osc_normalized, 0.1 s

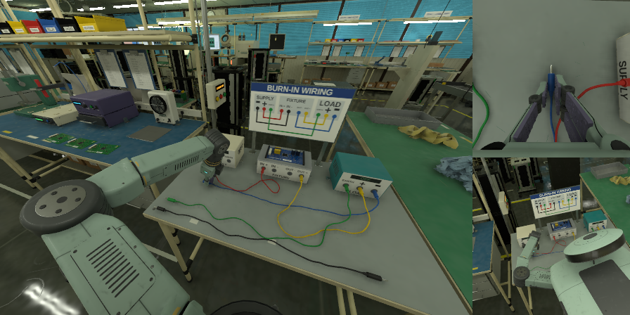R 729 214 22, 19 28 -94, 96 -26 12, 12. Base. Camera 243 13 518, 80 12 -58, 15 -99 0

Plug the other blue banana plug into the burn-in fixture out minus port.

[-0.010, -0.015, 0.044, -0.003, 0.001, -0.056, 1.00, 0.000, 0.000, 0.000]
